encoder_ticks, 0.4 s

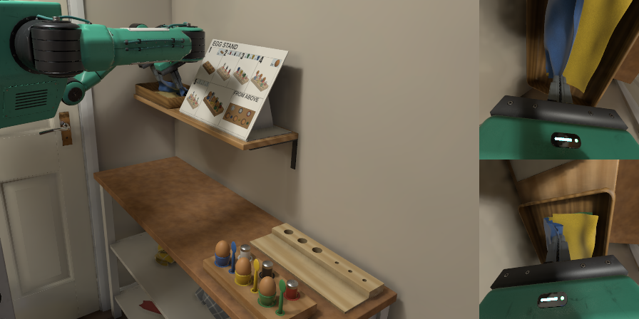R joints 89 8 -91 71 66 -84 -7, 741 17 416, 39 -10 -91, -87 28 -41, 2. L joints 54 5 -13 74 17 -102 87, 796 189 418, 39 -11 -91, -88 26 -41, 2. Torso joints 865. Base. Camera -479 -1172 741, 76 54 -35, 59 -81 3
3062,2136,1013,2858,2796,1093,1964,2,2667,2101,1904,2891,2244,886,3043,2,865,0,0,2048

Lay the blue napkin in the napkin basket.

3050,2141,1014,2884,2796,1087,1985,2,2638,2109,1908,2927,2247,867,3044,2,865,0,0,2048
